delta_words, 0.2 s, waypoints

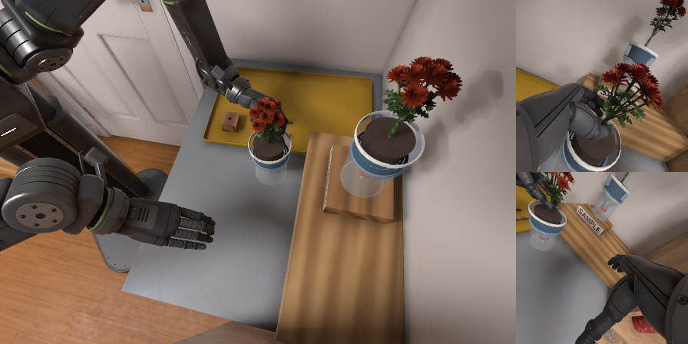R -176 454 127, -1 100 3, 100 1 -8, 81, tips 13 -28 92, 18 106 93, 3 107 94, -10 107 91, -25 103 73. L -2 492 343, 16 38 -91, -98 -2 -18, 22, tips 12 -22 105, 20 -57 105, 5 -57 106, -8 -34 55, -18 -33 49. Base. Camera 680, -6 89 45, 100 6 0

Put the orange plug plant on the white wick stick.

R left 1 up 1 away 1t500499499i500500500m500500500r500500500l500500500 L left 12 up 24 away 100 tipaway 0t500500500i500500500m500501499r500500500l501500501 B500500500
